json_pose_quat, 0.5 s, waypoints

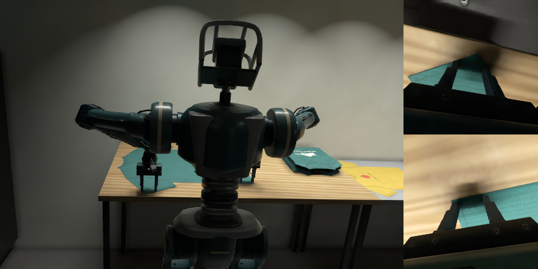R 456 -222 18, 1 0 -100, -1 100 0, 50. L 338 262 14, 0 0 -100, -1 100 0, 50. Base. Camera -1083 194 695, 95 -11 -28, -9 -99 7
{"right": {"position": [0.456, -0.222, 0.018], "rotation": [0.003, -0.005, 1.000, -0.001], "gripper": 0.050}, "left": {"position": [0.338, 0.262, 0.014], "rotation": [0.001, -0.004, 1.000, -0.002], "gripper": 0.050}, "base": [0.000, 0.000, 0.000]}

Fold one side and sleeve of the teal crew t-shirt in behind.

{"right": {"position": [0.456, -0.222, 0.014], "rotation": [0.008, -0.005, 1.000, 0.001]}, "left": {"position": [0.338, 0.262, 0.010], "rotation": [0.008, -0.005, 1.000, -0.002], "gripper": 0.051}}
